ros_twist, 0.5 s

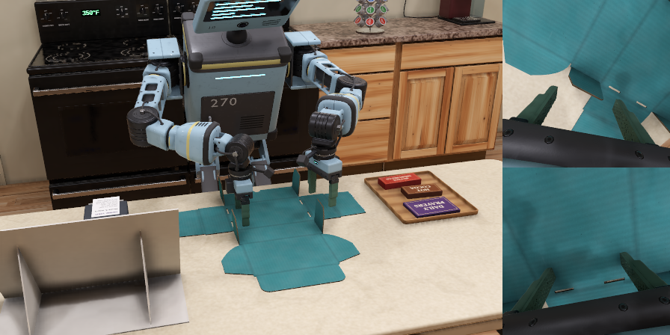R 550 -76 755, 0 0 -100, 100 1 0, 100. L 656 136 839, -1 0 -100, -95 -30 1, 86. Base. Camera 2013 -328 1559, -90 17 -40, 20 98 -3

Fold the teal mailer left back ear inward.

right_twist: {linear: {x: 0.000, y: 0.000, z: 0.000}, angular: {x: 0.00, y: 0.00, z: 0.00}}
right_gripper: {position: 0.100}
left_twist: {linear: {x: -0.003, y: -0.015, z: -0.109}, angular: {x: 0.01, y: 0.00, z: -0.50}}
left_gripper: {position: 0.086}
cmd_vel: {linear: {x: 0.000, y: 0.000}, angular: {z: 0.000}}
